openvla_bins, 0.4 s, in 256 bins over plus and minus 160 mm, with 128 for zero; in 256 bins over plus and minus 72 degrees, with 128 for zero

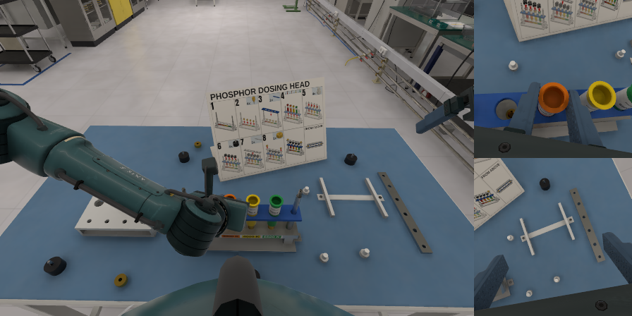R 400 -51 401, 9 27 96, 99 12 -12, 110. L -18 100 516, 20 2 98, 96 18 -20, 31. Base. Head 0 45. Camera 610, 0 -71 -70

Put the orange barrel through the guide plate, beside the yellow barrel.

128 128 128 128 128 128 255 128 128 128 128 128 128 96 128 128 128 128 128
